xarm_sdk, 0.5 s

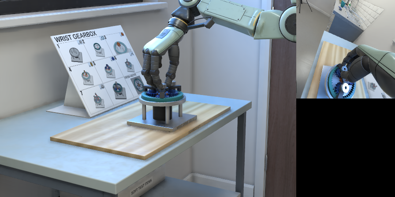R 456 148 146, -1 1 -100, 31 95 1, 16, tips 19 39 148, 31 74 150, 8 75 149, -13 49 74. Camera -422 1288 451, 62 -75 -24, -78 -63 -2
arm.set_servo_cartesian([455.7, 147.6, 146.3, 179.6, -0.5, 161.6])
arm.set_gripper_position(120)
arm.move_thumb(18.7, 39.1, 148.2)
arm.move_index(31.2, 74.2, 149.6)
arm.move_middle(7.9, 74.7, 149.3)
arm.move_ring(-13.2, 48.6, 74.0)

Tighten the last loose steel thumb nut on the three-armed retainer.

arm.set_servo_cartesian([455.2, 148.2, 146.1, 179.4, -0.1, 123.5])
arm.set_gripper_position(10)
arm.move_thumb(21.6, 57.2, 142.1)
arm.move_index(29.1, 65.1, 146.6)
arm.move_middle(7.7, 66.6, 146.0)
arm.move_ring(-13.2, 49.6, 70.1)
